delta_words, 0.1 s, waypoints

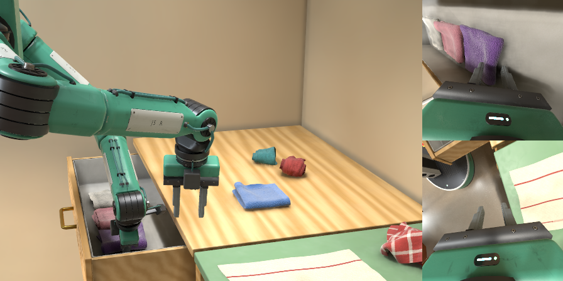R -46 526 1194, -6 99 16, 100 5 8, 40. L -244 801 1599, -17 78 60, 20 62 -76, 40. Base. Camera 846, 0 30 95, 100 0 0

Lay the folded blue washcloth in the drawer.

R right 0 tipaway 0 L right 5 up 17 near 13 tipnear 4 tipright 1 B500500500
